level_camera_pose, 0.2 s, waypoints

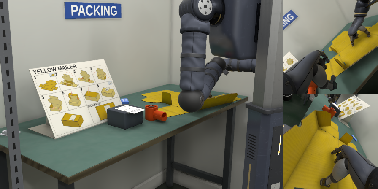R 335 472 1834, -2 100 0, -90 -1 -44, 65, tips 17 -9 122, 15 97 126, 6 43 74, -10 40 67, -22 39 59. L 258 377 1601, -16 96 23, 52 28 -81, 30, tips 16 -15 110, 16 -77 109, 6 -43 74, -10 -40 67, -22 -39 60. Base. Camera 486, 0 23 97, 100 0 0
R584618709498600500410499456065t500500500i500500500m500500500r500500500l500500500 L564594650484596523552528419030t500500500i500500500m500500500r500500500l500500500 B500500500

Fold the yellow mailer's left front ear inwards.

R585622708503600502410503456062t501501500i502496501r500500501 L565597649479594529551535421018t501491496i501509498
